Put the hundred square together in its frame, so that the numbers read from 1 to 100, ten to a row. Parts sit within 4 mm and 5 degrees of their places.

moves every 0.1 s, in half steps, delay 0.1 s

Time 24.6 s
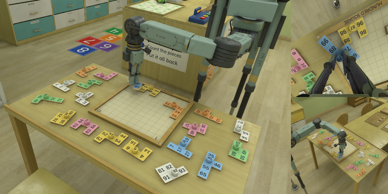C535 R496639481500600500548500412018e578583444

R507508492500540500500
R504512495500526500500
hold
hold
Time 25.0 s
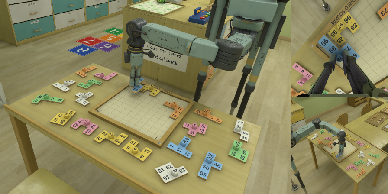C535 R498641480500600500524500403018e580585442

R500500500
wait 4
R500516500
R502530499
R502532499
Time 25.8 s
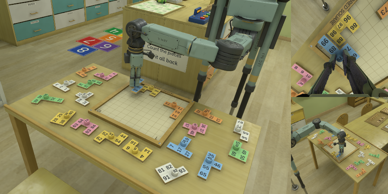C535 R498642480500600500524500403018e580586442

R500524500e501518498
R500516500e501518498
R501514502e498512499
hold
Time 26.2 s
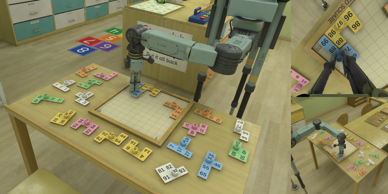C535 R498647479500600500524500403018e580590441

R502504501
hold
hold
R500500500
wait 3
R500500500500500500521
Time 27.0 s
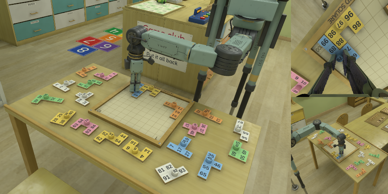C535 R498648480500600500524500403018e580590441

hold
hold
hold
hold
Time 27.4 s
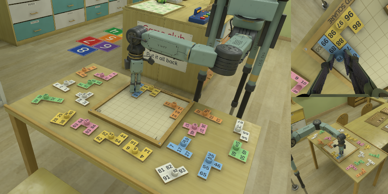C535 R498648480500600500524500403033e580590441

hold
R500496500
R500484500
R500464500
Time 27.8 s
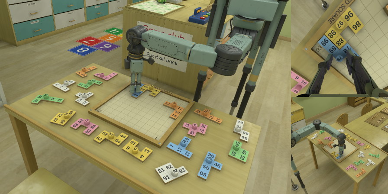C535 R498647480500600500524500403040e580589441

R500442500
R500432500
R500436500
R502456501
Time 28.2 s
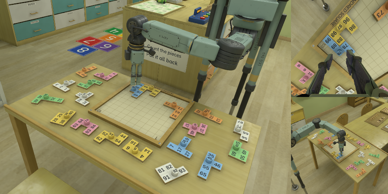C535 R498635480500600500524500403040e580584442

R500478500
R500494500
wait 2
B500499500
B500496500
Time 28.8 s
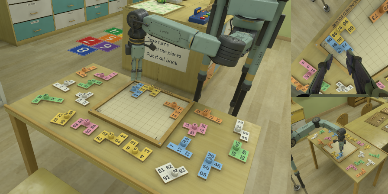C535 R498631480500600500524500403040e580581442

B501491499
B501484499
B501478498
B501473498
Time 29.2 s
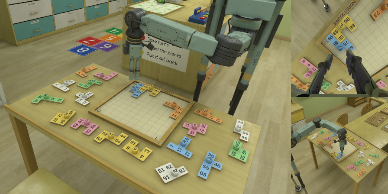C535 R495631481500600500524500403040e576581443

B502469497
B502464497
B502462497
B502459497
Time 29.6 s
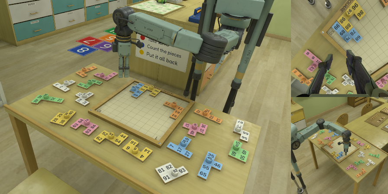C535 R482631485500600500523500403040e563581447

B503457497
B503456497
B503456497
B502456496
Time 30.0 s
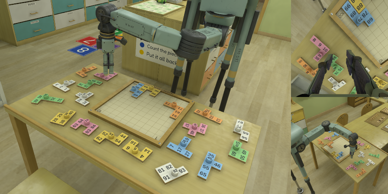C535 R464631491500600500523500403040e545581452

B502458496
B502460497
B502462498
B502466497
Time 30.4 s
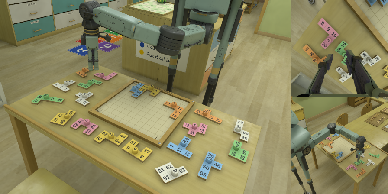C535 R447631497500600500522500402040e527581458

B502471497
B502475498
B501481499
B500487499
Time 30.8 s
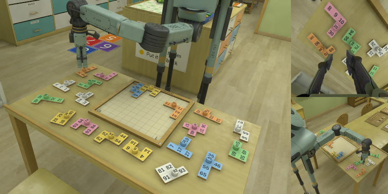C535 R434631502500600500521500402040e514581462

B500492499
hold
hold
hold
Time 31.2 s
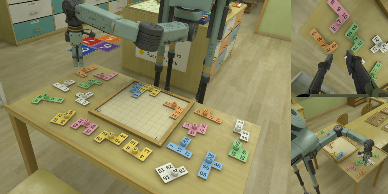C535 R430631503500600500521500402040e510581463

hold
hold
R503502489500494500500
R510506474500486500500
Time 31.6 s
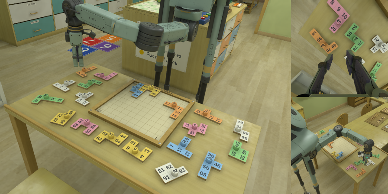C535 R430631503500600500522500402040e510581463

R519514449500474500500
R526520426500462500500
R531524411500454500500
R536526402500448500500
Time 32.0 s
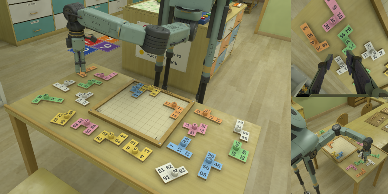C535 R435635489500600500545500411040e519583458

R536524402500448500500
R536524400500448500500
R530524413500454500500
R527522425498460499500
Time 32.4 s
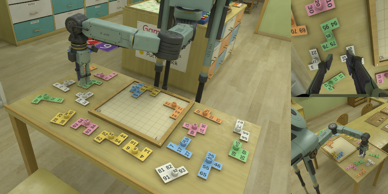C535 R441639471500600501571501430040e528584454

R520520448498470499500
R512518468500482500500
R505518485
R502512494
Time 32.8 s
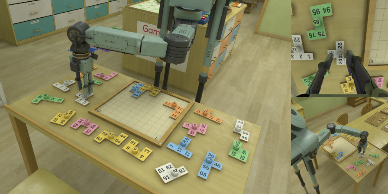C535 R445644461500600501583500445040e534586452

hold
R499500502
hold
hold
R500500500
